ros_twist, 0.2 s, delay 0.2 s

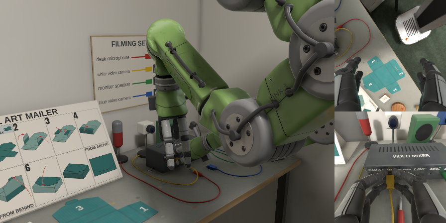R 665 -91 61, 82 14 -55, 17 -98 0, 8, tips 19 -12 147, 18 12 147, -18 15 147, -18 -15 147. L 359 151 241, 4 -12 -99, -90 43 -9, 126, tips 18 74 147, 18 -74 147, -18 -74 147, -18 74 147. Base. Camera -224 557 507, 81 -54 -24, -55 -83 0

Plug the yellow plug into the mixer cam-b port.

right_twist: {linear: {x: 0.013, y: 0.001, z: -0.001}, angular: {x: 0.00, y: 0.00, z: 0.00}}
right_gripper: {position: 0.008}
right_thumb: {thumb_x: 0.000, thumb_y: 0.000, thumb_z: 0.000}
right_index: {index_x: 0.000, index_y: 0.000, index_z: 0.000}
right_middle: {middle_x: 0.000, middle_y: -0.005, middle_z: -0.002}
right_ring: {ring_x: 0.000, ring_y: 0.005, ring_z: -0.003}
left_twist: {linear: {x: 0.000, y: 0.000, z: 0.000}, angular: {x: 0.00, y: 0.00, z: 0.00}}
left_gripper: {position: 0.126}
left_thumb: {thumb_x: 0.000, thumb_y: 0.000, thumb_z: 0.000}
left_index: {index_x: 0.000, index_y: 0.000, index_z: 0.000}
left_middle: {middle_x: 0.000, middle_y: 0.000, middle_z: 0.000}
left_ring: {ring_x: 0.000, ring_y: 0.000, ring_z: 0.000}
cmd_vel: {linear: {x: 0.000, y: 0.000}, angular: {z: 0.00}}
